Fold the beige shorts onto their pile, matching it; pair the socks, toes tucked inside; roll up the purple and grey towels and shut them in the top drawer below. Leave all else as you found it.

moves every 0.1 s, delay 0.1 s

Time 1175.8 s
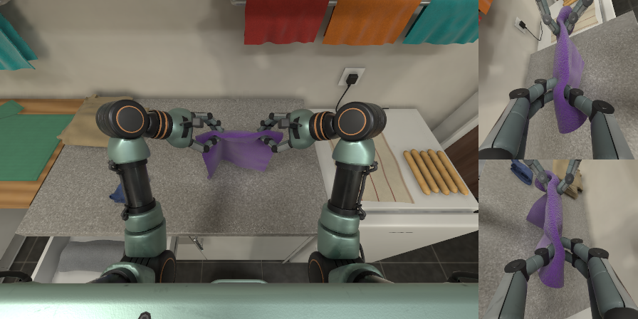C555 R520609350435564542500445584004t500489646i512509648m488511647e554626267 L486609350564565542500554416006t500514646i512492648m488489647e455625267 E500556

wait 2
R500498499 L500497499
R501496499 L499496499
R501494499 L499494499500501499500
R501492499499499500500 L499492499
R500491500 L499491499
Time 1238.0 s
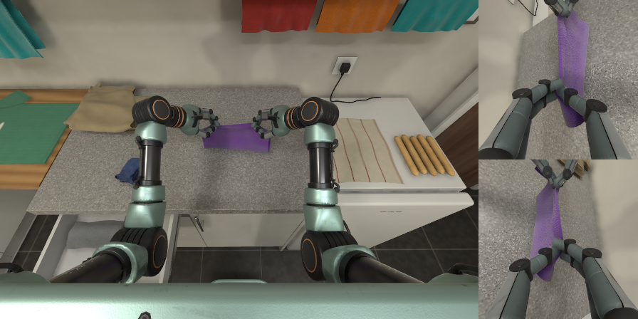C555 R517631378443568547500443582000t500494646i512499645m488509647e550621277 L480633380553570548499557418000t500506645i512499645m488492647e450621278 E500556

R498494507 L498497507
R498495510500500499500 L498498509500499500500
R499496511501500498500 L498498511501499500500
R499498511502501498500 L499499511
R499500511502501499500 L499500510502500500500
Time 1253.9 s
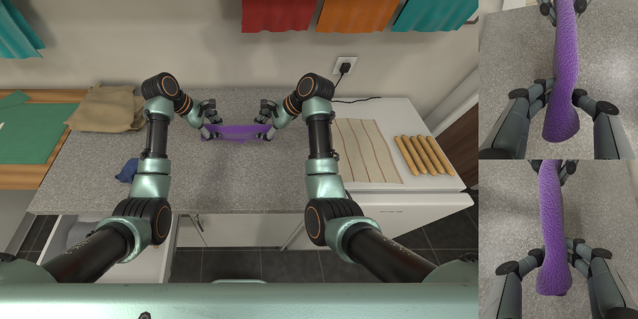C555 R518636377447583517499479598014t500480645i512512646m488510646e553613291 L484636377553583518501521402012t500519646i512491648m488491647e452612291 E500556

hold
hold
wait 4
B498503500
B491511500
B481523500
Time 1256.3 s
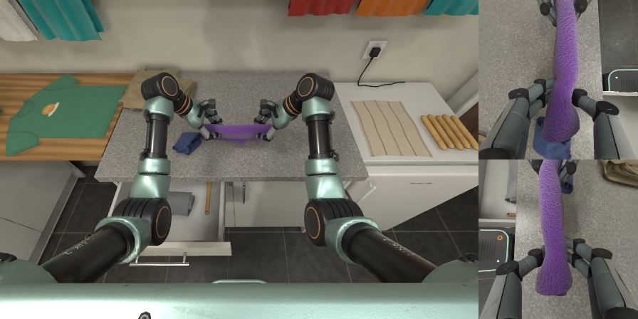C555 R518636377447583517499479598013t500480645i512512646m488510646e552613291 L483636377553583518501521402012t500519646i512491648m488491647e451612291 E500556

B466560499
B465563500
B464562500
B465562500
B466561500
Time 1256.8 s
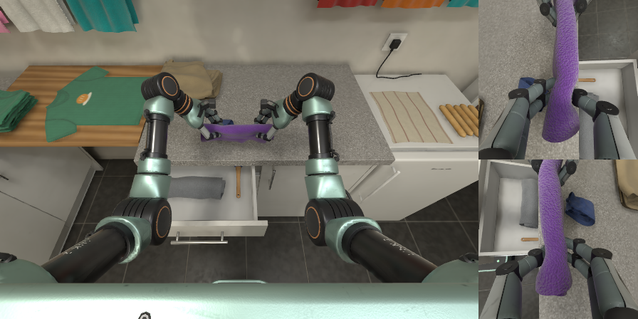C555 R519636377447583517499479598013t500480645i512512646m488510646e553613292 L484636377553583518501521402012t500519646i512491648m488491647e452613291 E500556

B467559500
B468556500
B471551500
B474546500
B478540500
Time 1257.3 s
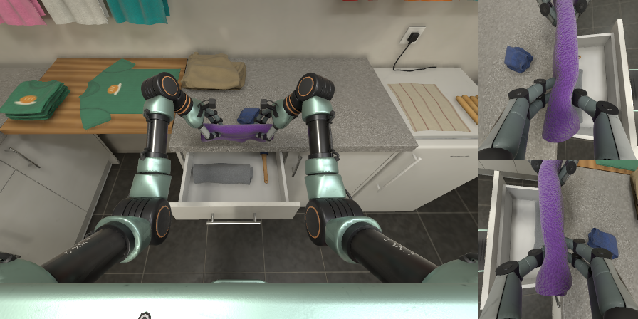C555 R519636378447583517499479598013t500480645i512512646m488510646e556613293 L484636377553583518501521402012t500519646i512491648m488491647e455612293 E500556

B481534500
B486525499
B490517500
B495508500
hold
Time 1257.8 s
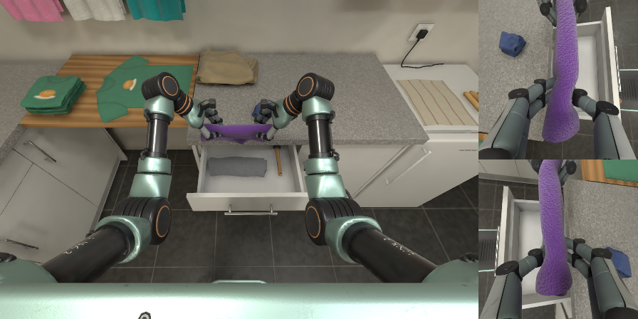C555 R519636378447583517499479598013t500480645i512512646m488510646e554612292 L484636377553583518501521402012t500519646i512491648m488491647e453612291 E500556

hold
hold
hold
hold
hold
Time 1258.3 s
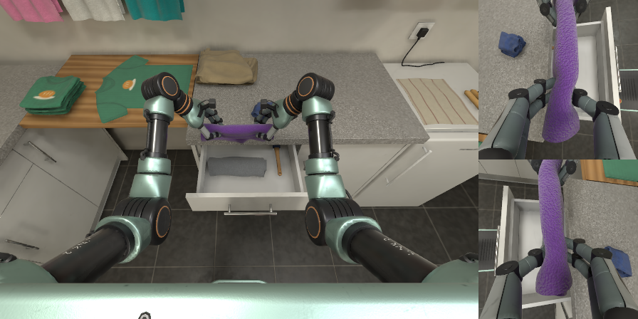C555 R519636377447583517499479598013t500480645i512512646m488510646e553613291 L484636377553583518501521402012t500519646i512491648m488491647e452612291 E500556

hold
hold
hold
hold
hold
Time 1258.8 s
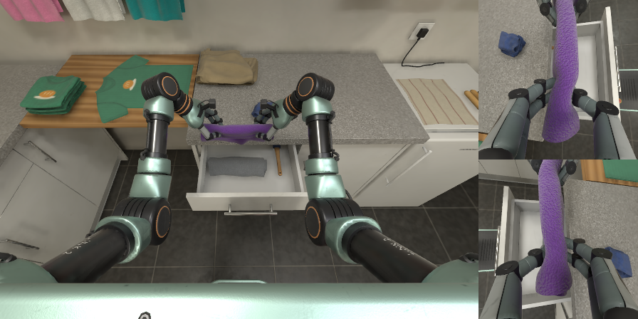C555 R518636377447583517499479598013t500480645i512512646m488510646e552613291 L483636377553583518501521402012t500519646i512491648m488491647e451612291 E500556

hold
R500499498 L500499498
hold
hold
hold
hold
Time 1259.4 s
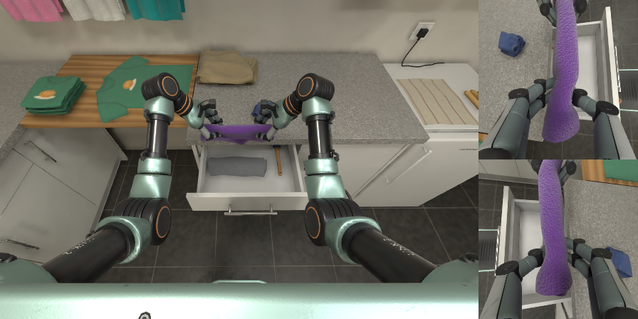C555 R518636377447583517499479598013t500480645i512512646m488510646e552613291 L484636377553583518501521402012t500519646i512491648m488491647e452613291 E500556

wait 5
R500503496500500500500 L500503496500500500500
R500508492499500500500 L500508492499500500500
R500513488 L500513488
R501516486498500500500 L499516485498500500500
R501519484 L499519484
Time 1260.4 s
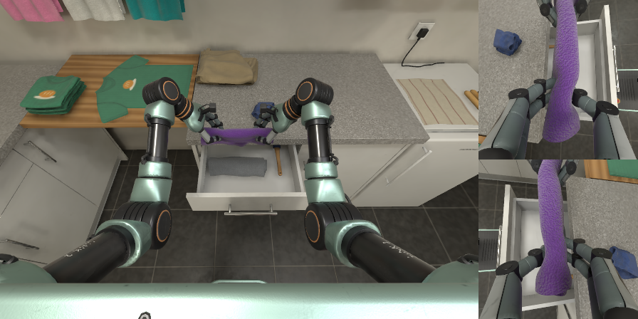C555 R518640374447583516499481598013t500480645i512512646m488510646e552615287 L484640374553583517501519402012t500519646i512491648m488491647e452615287 E500556

R500518485498500500500 L499519485498500500500
R500519486498499500500 L500519485498500500500
R500519486498499500500 L500520486498500500500
R501520486498500500500 L500520486498500500500
R501520486498500500500 L500520486498500500500
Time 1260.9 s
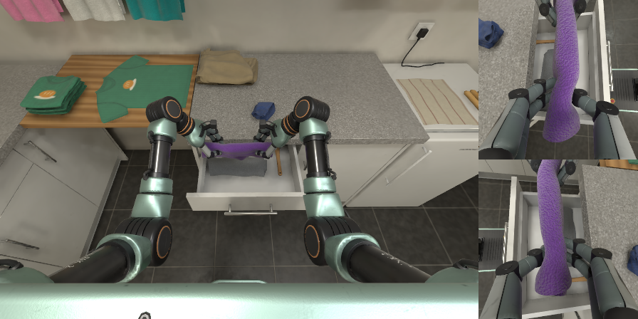C555 R519652366447584512499485599013t500480645i512511646m488510646e552619281 L484652366553584513501515401012t500520646i512491648m488491647e452620280 E500556

R501520487498500500500i500492497 L499520486498500500500
R500519487498500499500 L499519487498500501500
R500520487497500499500 L499520487497500501500
R500520487497500499500 L500520487497500501500
R501521487498500499500 L500521488498500501500
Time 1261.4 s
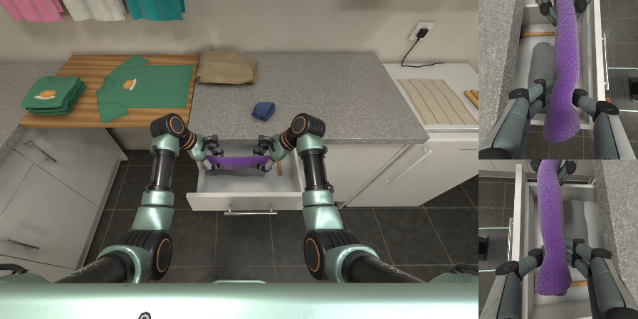C555 R519662361448585509499489599013t500480645i512511646m488510646e552622276 L484662360552585510502511401012t500520646i512491648m488491647e452622275 E500556

R501520488498500499500 L500520488498500501500
R500521489497500499500 L500521488497500501500
R500521491497500499500 L500521491497500502500
R500522494498500498500 L500522494497500502500
R501523497498500498500 L500523497498500502500
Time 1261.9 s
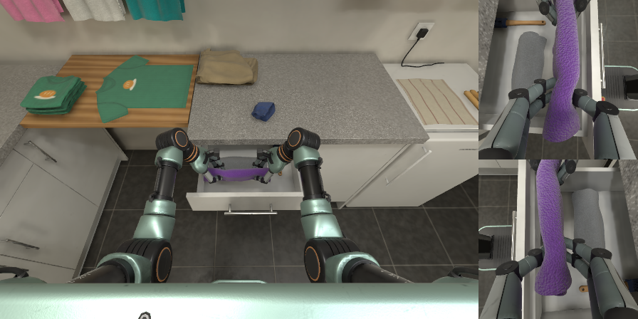C555 R519674356449586505499494600013t500480645i512511646m488510646e552623273 L484674355550586506501506400012t500520646i512491648m488491647e453623272 E500556

R500523498498500498500 L499523498499500502500
R501522499499500498500 L500522499499500502500
R500517499500500498500t500510497 L500518499499500502500
R500511499500500498500 L500511500
R500505499i500492497 L499505499
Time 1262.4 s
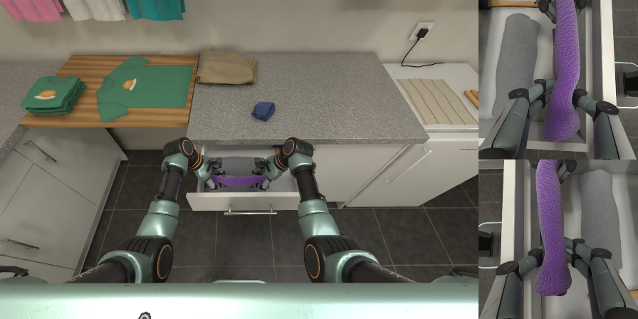C555 R519685355452588503499496600013t500480645i512511646m488510646e552623274 L484685355547588504501504400012t500520646i512491648m488491647e453623273 E500556

Rm500492497
R501499499
hold
hold
R501501499 L500501500
R501503500 L500503500
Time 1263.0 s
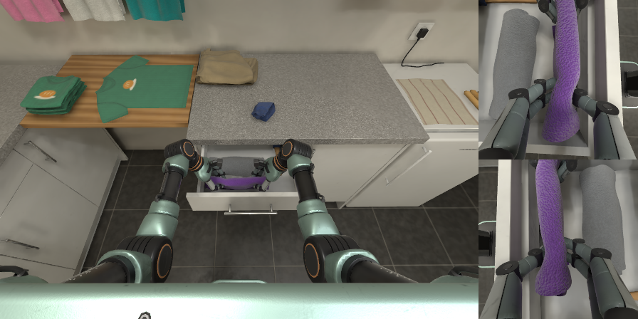C555 R519686355453588503499496600013t500480645i512511646m488510646e552622275 L484686355547588504501504400012t500520646i512491648m488491647e453623274 E500556

R500505501 L500505501
R500506502 L499506501
R500507502 L499507502
R500507502 L499506503
R501505503 L499505504500500501500
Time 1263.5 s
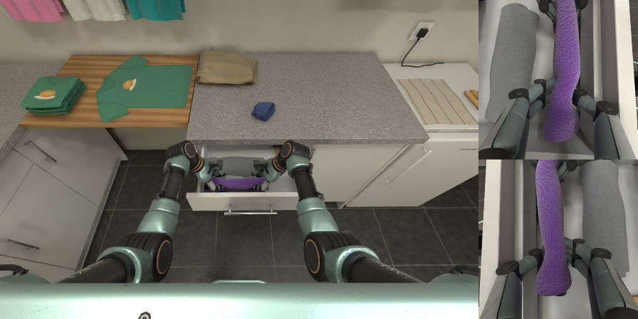C555 R519690356453588503499496600013t500480645i512511646m488510646e552621277 L484690356547588504501504400012t500520646i512491648m488491647e452622276 E500556

R501505504 L500505504
R500504505 L500505504
R500503507501500499500 L499504506501500501500
R500503507 L499503507
R500503506501500499500 L500503506501500501500
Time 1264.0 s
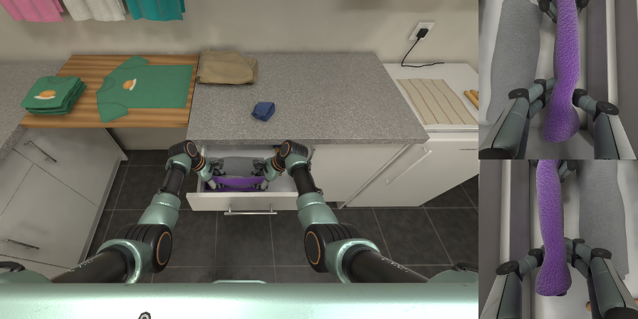C555 R518693360454589503498495600013t500480645i512511646m488510646e552619281 L484693360546589504501504400012t500520646i512491648m488491647e452620280 E500556

R501503506501501499500 L500503506
R501503506502501499500 L500503505501500501500
R500503506502500499500 L499503506502499502500
R500503506 L499503506
R500502505501500499500 L500502505501500501500
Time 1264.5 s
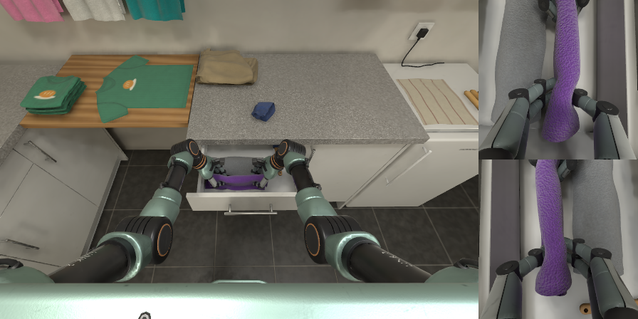C555 R518695363455589505499494600013t500480645i512511646m488510646e552617285 L484695363544589507502507400011t500520646i512491648m488491647e452618284 E500556

R501501503 L500501503
hold
R501499499
hold
hold
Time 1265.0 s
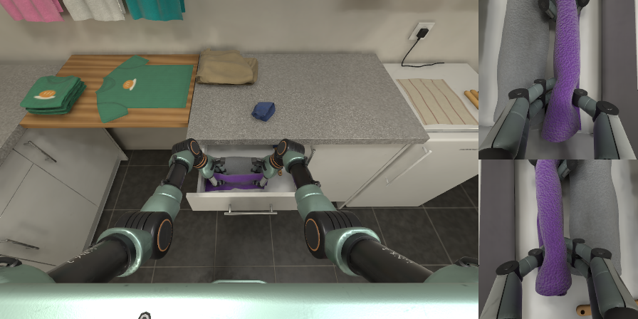C555 R519696364456589506499493600013t500480645i512511646m488510646e552616286 L484696364544590507501507400011t500520646i512491648m488491647e452617285 E500556

R501500499 L500500499
R501501498499500499500 L501502498499500500500
R502502497498500499500 L502503497498500500500
R503503497498500500500 L502503497
R504504496498500500500 L502503496498500500500
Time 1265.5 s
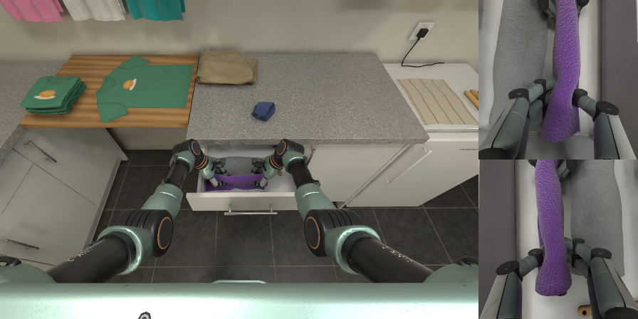C555 R519697364456590504499495600013t500480645i512511646m488510646e553616287 L485698363544590505501505400011t500520646i512491648m488491647e453616286 E500556

R503503495498500500500 L502503495498500501500
R503503494498500499500 L502503494498500501500
R503503494498500499500 L502503494498500501500
R503503493498500499500 L502503493498500501500
R503502493 L502502494498500501500
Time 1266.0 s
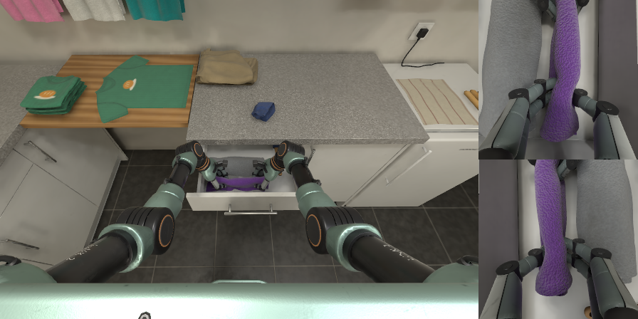C555 R520700362457590501499498600013t500480645i512511646m488510646e553615288 L486699361543590502501502400011t500520646i512492647m488491647e454615287 E500556

R503502494499500499500 L501502494
R502502495 L501501495
hold
R501501497499500500500
L499501498
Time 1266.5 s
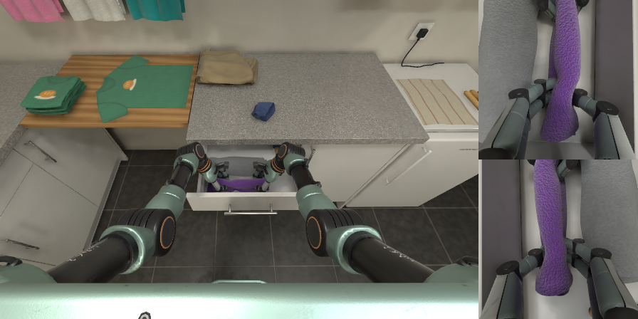C555 R521700361457590500499499600013t500480645i512511646m488510646e553616287 L486700360543590501501501400011t500520646i512492647m488491647e454616286 E500556

hold
hold
Rt500504498i500500499m500500499 L499500498t500494497i500502498m500500499
R501500498t500492500i500514501m500515501 Lt500507499i500485500m500485500
Rt500484500i500524500m500524500 Lt500516499i500476499m500475500
Rt500483501i500523500m500524500 Lt500517500i500474499m500474500
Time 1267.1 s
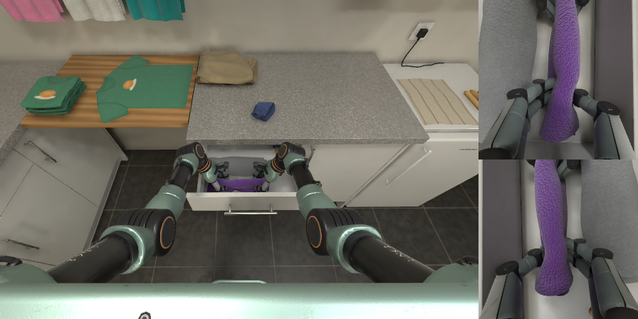C555 R521700361457590500499500600025t500476645i512518647m488518647e553616288 L486700360543591501501501400022t500524645i512484647m488484646e454616286 E500556

Rt500486500i500516499m500515499 Lt500514500m500481500
Rt500495500i500506500m500506500 Lt500505500i500492500m500493500
Ri500501500 Lt500501500i500498500m500499500
Li500501500
Ri500499500 Lt500495500i500504500m500504500
L500498499t500491499i500507499m500507499
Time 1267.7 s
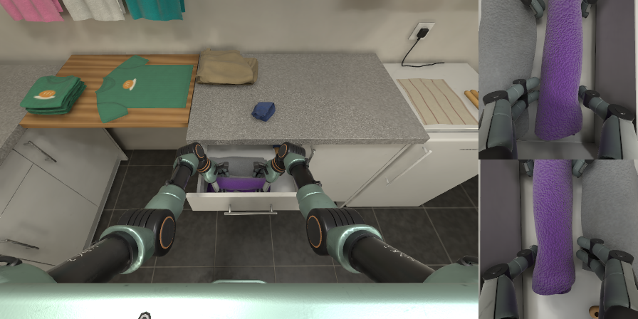C555 R521700360457590500499500600057t500463645i512537647m488536647e553616287 L486700360542591501501500400057t500538645i512464646m488463647e454616286 E500556

R500498498 Lt500490498i500508499m500507499
Lt500494499m500506499
L500498499t500497500i500504500
Lm500502500
R500498499 L500498499t500500501
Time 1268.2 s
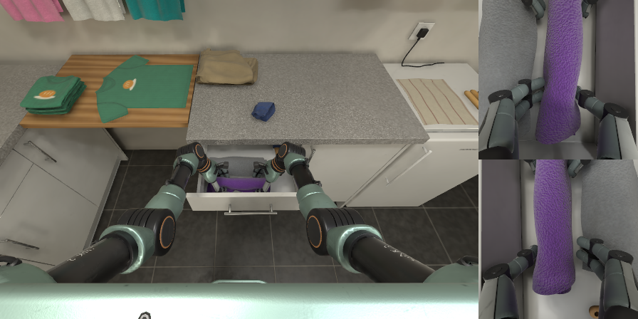C555 R521700360457590499499500600057t500463645i512536647m488536647e553616287 L486700360542591501501500400039t500528645i512473646m488472646e454615286 E500556

Lm500501501
hold
R500498499 L500498499
hold
hold
R500498499 Li500500501
Rt500501500 L500498499
hold
Li500501500
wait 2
R500498499t500494500i500506500m500506500 Lt500501500i500499500m500499500
L500498499t500507500i500493500m500494500
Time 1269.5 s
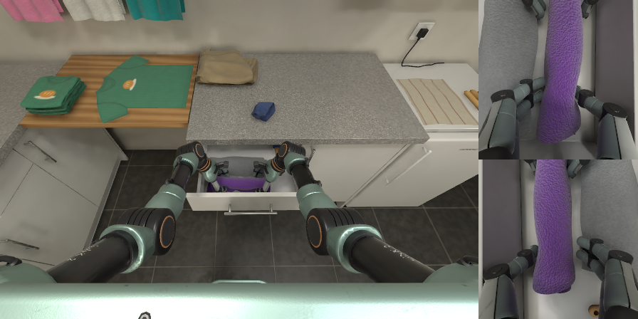C555 R521700361457590500499500600057t500463645i512536647m488536647e553616287 L486700360543591501501500400039t500528645i512473647m488472647e454615286 E500556

R500498499 Lt500513500i500487500m500488500
Rt500496500 Lt500513500i500486500m500487500
hold
Rt500497500
hold
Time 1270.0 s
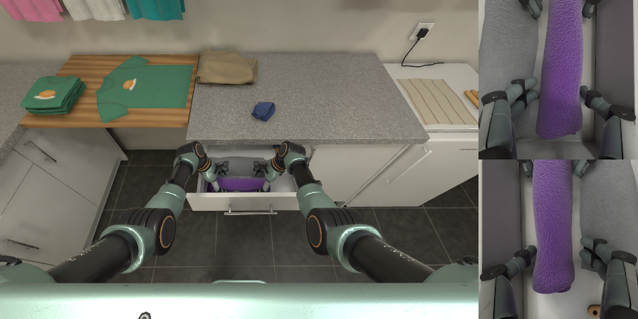C555 R521700361457590500499500600068t500457646i512542647m488542647e553616287 L486700360542591501501500400066t500542645i512459647m488459647e454615286 E500556

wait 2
R500498498 L499498499
hold
R500497498 L499497499
hold
L500498498
R500498498 L500498498
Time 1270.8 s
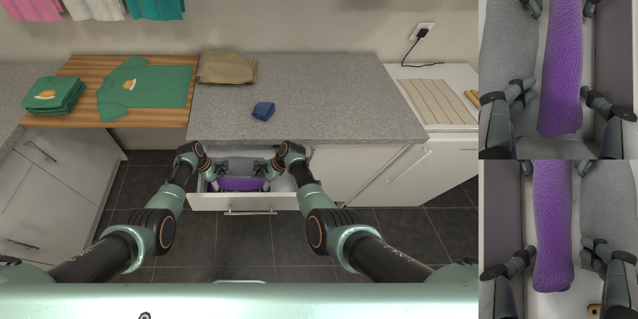C555 R521699361457590500499500600069t500456646i512542647m488542647e553616287 L486699360543591501501500400068t500543645i512458647m488458647e454616286 E500556

hold
R500497498t500499499 L500497499
hold
hold
hold
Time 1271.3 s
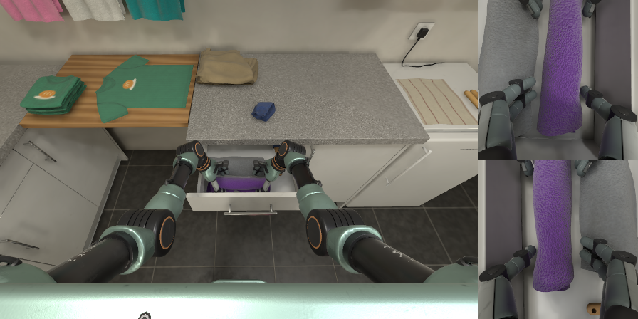C555 R521699361457590500499500600068t500457645i512542647m488542647e553616287 L486699360542591501501500400068t500543645i512458647m488458647e454616286 E500556

R500496497t500498500 L500496498
R501493497 L500493497
R501490496 L500490497
R501488496t500498500 L499489497
R500488498t500499500 L499488497
R500488500501500500500t500501500 L499488499
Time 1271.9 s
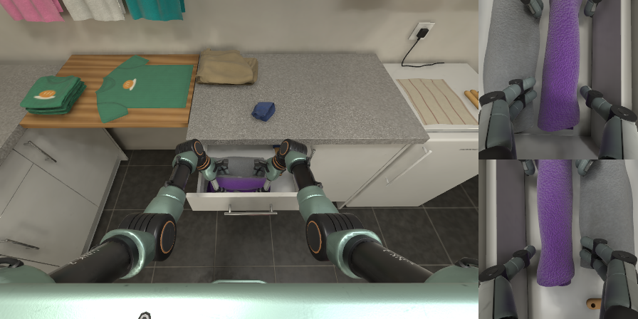C555 R521695360457590500499500600069t500455645i512542647m488542647e553618284 L486695360542591501501500400068t500543645i512458647m488458647e454617283 E500556

R501488500 L500489500
R501488500501500501500 L500489500501500499500
R501489500502500501500 L499488499502500499500
R501488500502500501500 L498488500502500499500
R501488501503500501500 L499489501503500499500
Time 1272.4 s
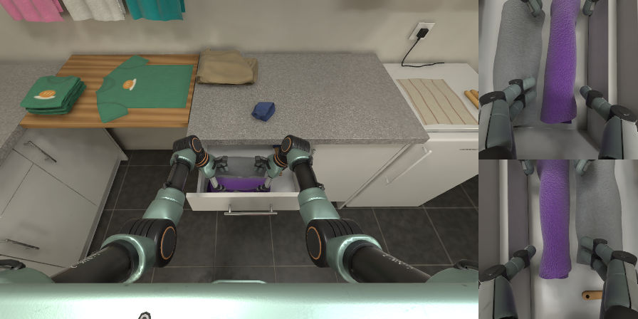C555 R522689360457590502499498600069t500456645i512542647m488542647e553619281 L486689360543590503501502400068t500543645i512458647m488458647e454619281 E500556

R500489503504500500500 L499490502504500500500
R499491505505500500500 L498491505505500500500
R498492506506500500500 L498491507506500500500
R499493507506500500500 L497493508506500500500
R498494508505500500500 L498494508505500500500
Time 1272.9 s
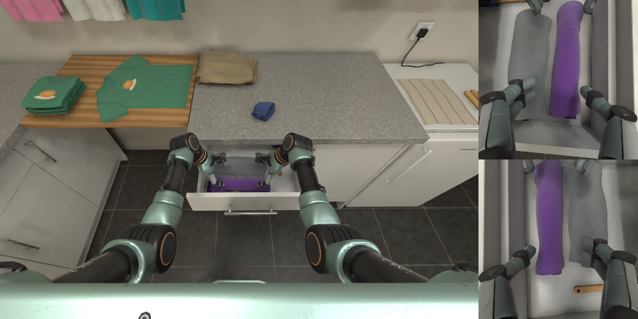C555 R522685364456589510499488599069t500456645i512542647m488542647e553620279 L485684364544589511501512401068t500543645i512458647m488458647e454620278 E500556

R498495509504500500500 L497495508504500500500
R498495509504500500500 L498495509504500500500
R498495508504500500500 L498496508504500500500
R498495508504500500500 L498495508504500500500
R498496507504500500500 L498496507504500500500
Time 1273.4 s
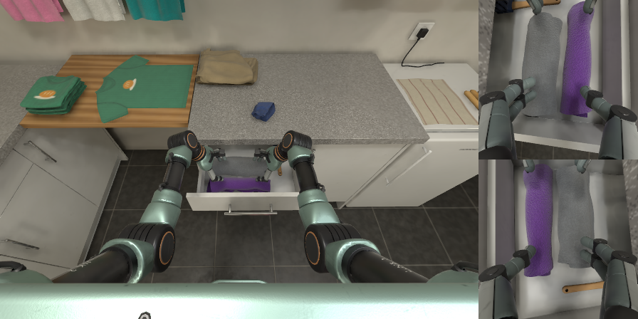C555 R521683368456588516499482598069t500456645i512542647m488542647e552620280 L483683368544589516501518402068t500543645i512458647m488458647e454620279 E500556

R498497504 L499497504
L499498501
R500499500
L500499499
hold
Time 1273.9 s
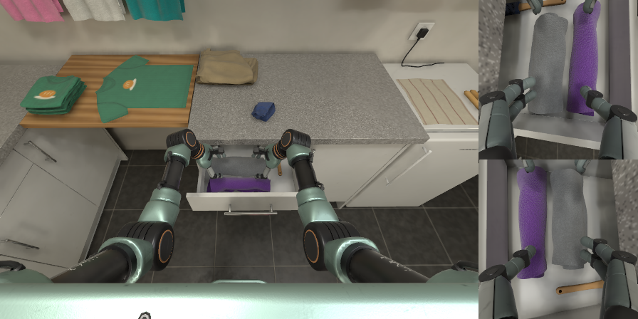C555 R520682371456588518499479598069t500456645i512542647m488542647e552619281 L483682370543588519501520402068t500543645i512458647m488458647e453619280 E500556

hold
R500499496 L501499497 B502500500
R500499493 L500499493 B505500500
R500499490 L500499490 B508500500
R500499490 L500499489 B511500500
R500500487 L500500487 B513500500
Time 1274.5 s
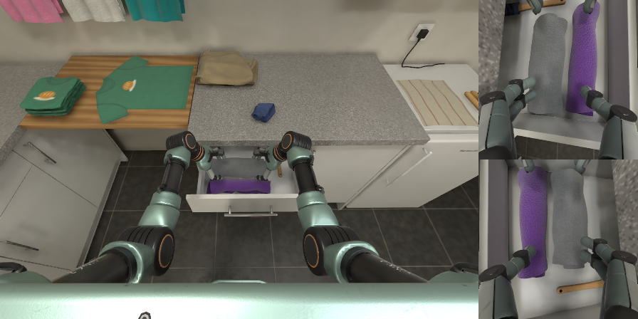C555 R520682368456588518499479598069t500456645i512542647m488542647e551621278 L483682367544588519501521402068t500543645i512458647m488458647e454621277 E500556

R500499486 L500499486 B514500500
R500499486 L500499486 B514500500
R500498486 L500499486 B513500500
R500499488 L500499489 B510500500
R500500492 L500499492 B507500500
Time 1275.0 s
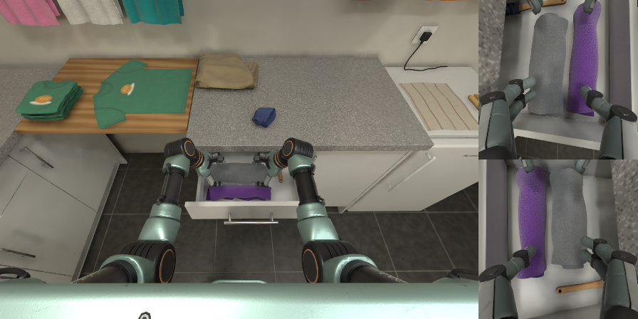C555 R520682361456588518499479598069t500456645i512542647m488542647e551624270 L483682360543588519501520402068t500543645i512458647m488458647e455624269 E500556

hold
R500498498 L500499497
hold
hold
hold
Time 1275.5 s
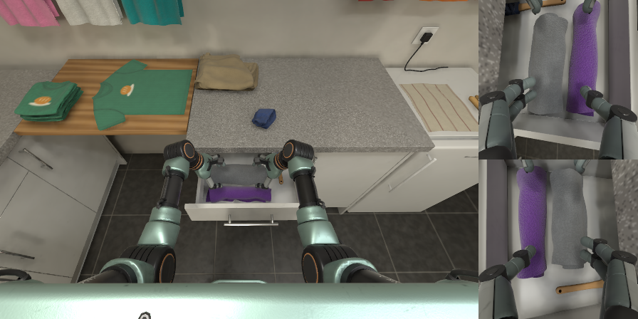C555 R520682360456588518499479598069t500456645i512542647m488542647e550624270 L483682360543588519501520402068t500543645i512458647m488458647e455624269 E500556

hold
R499500501500500501500 L499500501
R498501501500499502500 L499501501
R497503502 L498503502501500500500
R496504503 L498504503
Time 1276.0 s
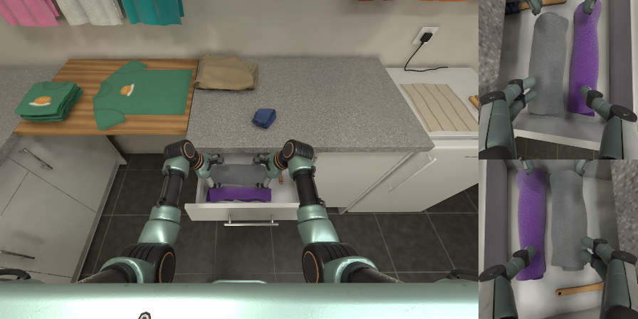C555 R519683361454587517498480598069t500456645i512542647m488542647e551624271 L483683360544588519501521402068t500543645i512458647m488458647e454624270 E500556

R495504504501500501500 L498504504501500501500
R495505504 L498504505502500501500
R496505504 L498504505
R496504504501500501500 L498505504
R497505504 L499505504501500501500
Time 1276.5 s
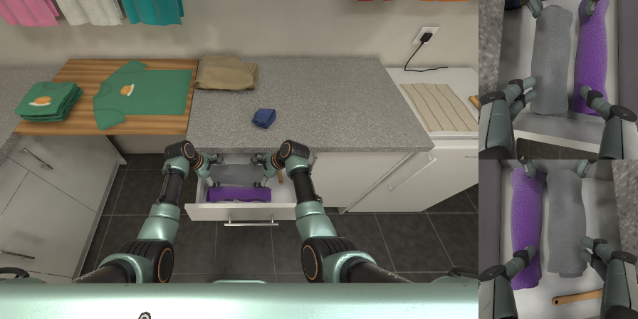C555 R517686364453586518499479598069t500456645i512542647m488542647e550622274 L482686363543588521501523403068t500543645i512458647m488458647e453623272 E500556

R498506504501500500500 L500506503502500501500
R499506504502500499500 L500506504
R500506504502500498500 L500506504501499500500
R500506503 L500506504
R500506503501501499500 L500506503501500500500
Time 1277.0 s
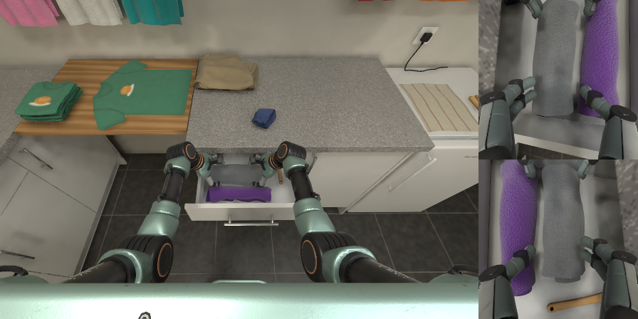C555 R516690366455587520498476597069t500456645i512542647m488542647e550621277 L481690366542588523501524403068t500543645i512458647m488458647e453622274 E500556

R500507503501501499500 L500507503
R500507503501501498500 L500507503501500500500
R500506504 L500506504
R500505504501500498500 L500506504
R500506504 L500506504500500501500
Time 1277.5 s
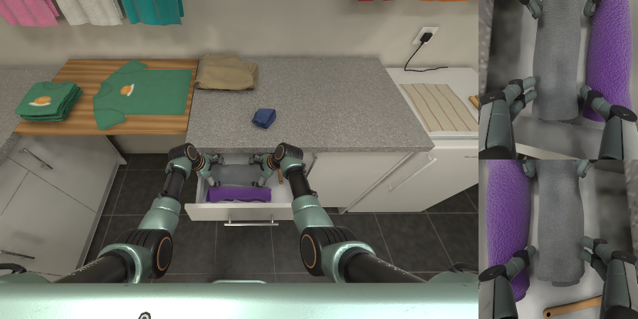C555 R517693369457588522499475597069t500456645i512542647m488542647e550620279 L481694368542588523501525403068t500543645i512458647m488458647e452621278 E500556

R499506503500501499500 L500506504
R500506504500501499500 L500506504499500501500
R500506504499501499500 L500506504
R500506504498500499500 L500506504498500501500
R500506505498500499500 L500506504497500501500
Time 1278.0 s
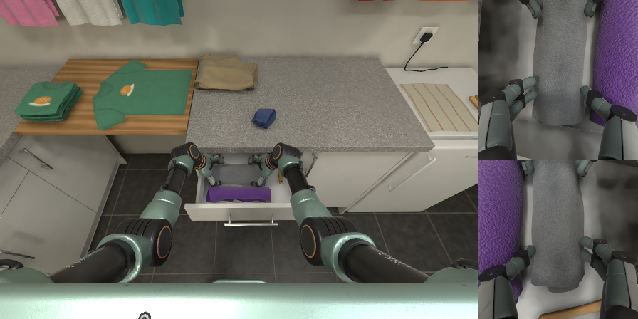C555 R516697371459589521499477597069t500456645i512542647m488542647e550617285 L481698371541589522501524403068t500543645i512458647m488458647e452618283 E500556

R501506504497500500500 L499506504497499500500
R502506503496500500500 L498506503497499500500
R502504502496500500500 L498505502497500500500
R501503501 L499502501497500500500
hold
